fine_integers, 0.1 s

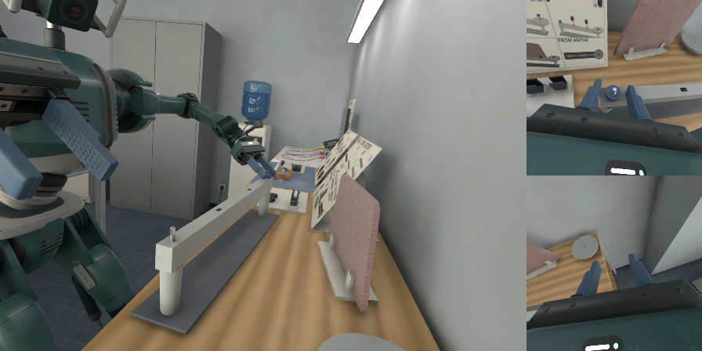R 443 -421 280, 80 -12 -58, -15 -99 -1, 50. L 482 284 143, 77 -31 -56, -37 -93 0, 44. Base. Camera 615 -601 337, -16 96 -22, 98 19 11
44348,-42104,27952,27324,-2042,14047,4985,48235,28406,14296,25795,-5007,13691,4385,0,0,0

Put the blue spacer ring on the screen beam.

44754,-41915,27896,27379,-2200,14090,4985,48104,28553,14158,25893,-5000,13560,4385,3,20,1
